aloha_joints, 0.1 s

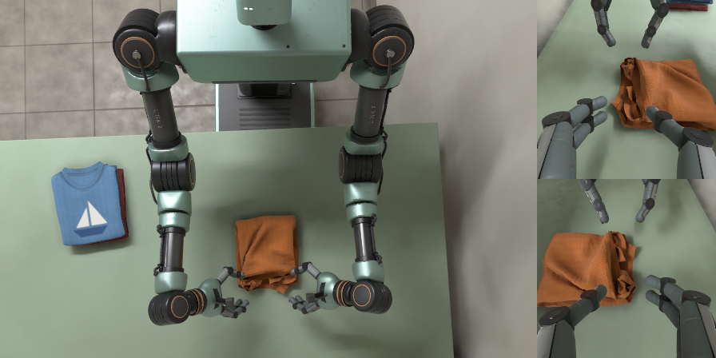R joints 44 -3 66 38 -106 12, 622 -71 83, -1 62 -79, 100 3 1, 52, tips 0 -36 146, 12 34 147, -12 34 147. L joints 40 -1 71 42 -104 16, 615 76 84, 3 -66 -75, -100 -3 -1, 52, tips 0 35 146, 12 -34 147, -12 -34 147. Torso joints 649. Base. Camera 402 -1 1215, -6 1 -100, 2 100 1
[0.705, -0.016, 1.245, 0.734, -1.821, 0.278, 0.41, 0.000, 0.035, 0.146, 0.012, -0.034, 0.147, -0.012, -0.034, 0.147, 0.769, -0.046, 1.156, 0.660, -1.842, 0.203, 0.42, 0.000, -0.036, 0.146, 0.012, 0.034, 0.147, -0.012, 0.034, 0.147, 0.649, 0.000, 0.000, 0.000]

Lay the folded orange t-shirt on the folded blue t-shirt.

[0.735, -0.023, 1.163, 0.724, -1.841, 0.298, 0.44, 0.000, 0.037, 0.146, 0.012, -0.036, 0.147, -0.012, -0.036, 0.147, 0.809, -0.049, 1.055, 0.658, -1.855, 0.218, 0.44, 0.000, -0.038, 0.146, 0.012, 0.036, 0.147, -0.012, 0.036, 0.147, 0.649, 0.000, 0.000, 0.000]
